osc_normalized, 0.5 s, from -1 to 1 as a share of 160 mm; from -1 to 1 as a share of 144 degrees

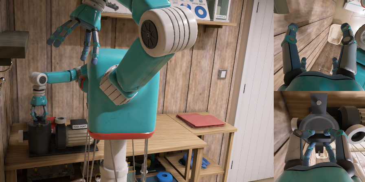R 368 -358 198, -1 0 -100, -80 60 0, 36, tips 0 -25 123, 24 0 122, 0 24 122, -24 0 122. L 176 329 633, 40 14 -91, -43 -84 -32, 126, tips 0 73 123, 73 0 123, 0 -73 123, -73 0 123. Base. Camera 147 1075 709, -20 -95 -23, -98 19 6

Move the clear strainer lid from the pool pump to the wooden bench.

[0.002, 0.001, -0.005, 0.000, 0.000, 0.000, 0.52, 0.000, 0.033, 0.000, -0.034, 0.000, 0.001, 0.000, -0.037, 0.000, 0.030, 0.000, 0.003, 0.000, 0.000, 0.000, 0.000, 0.000, 0.000, -1.00, 0.000, 0.000, 0.000, 0.000, 0.000, 0.000, 0.000, 0.000, 0.000, 0.000, 0.000, 0.000, 0.000, 0.000, 0.000]
